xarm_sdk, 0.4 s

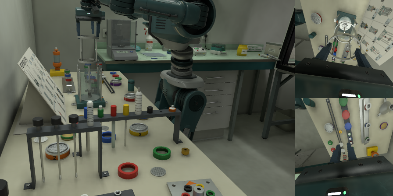R 360 -418 329, -1 0 -100, 100 0 -1, 20. L 442 -52 338, 1 -19 -98, 100 0 1, 74. Base. Camera 567 1168 449, -32 -89 -32, -95 32 5
right.set_servo_cartesian([360.2, -418.5, 328.8, -179.5, 0.0, 90.0])
right.set_gripper_position(158)
left.set_servo_cartesian([442.0, -52.3, 337.8, 179.5, 11.0, 90.1])
left.set_gripper_position(572)
base.move(0.0, 0.0, 0.0)

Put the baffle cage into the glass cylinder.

right.set_servo_cartesian([360.4, -418.3, 328.7, -179.5, 0.0, 90.0])
left.set_servo_cartesian([439.9, -55.5, 328.6, 179.5, 11.0, 89.1])
left.set_gripper_position(615)
base.move(0.0, -0.1, 0.0)
